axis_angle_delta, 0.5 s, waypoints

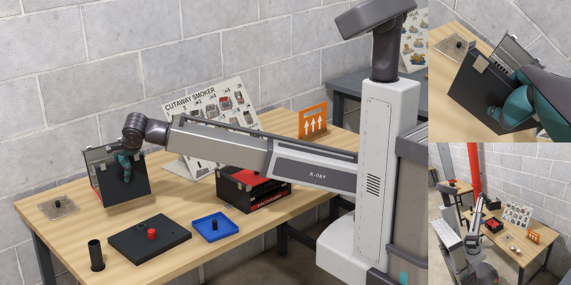R 652 529 136, -2 1 -100, 99 -13 -2, 16, tips 18 28 122, 22 65 123, 4 54 120, -12 56 119, -27 61 108. Base. Camera -798 1242 959, 73 -54 -41, -62 -79 -6

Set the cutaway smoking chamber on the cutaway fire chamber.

position: -0.1 0.7 2.5; rotation: 0.00 -0.11 0.99 21.5; gripper: 0.2; thumb: 0.4 5.1 -3.5; index: -0.3 -3.3 -1.3; middle: 0.1 -0.9 -0.5; ring: 0.0 -0.3 -0.1; little: 0.1 -0.1 0.0
base: 0.0 0.0 0.0
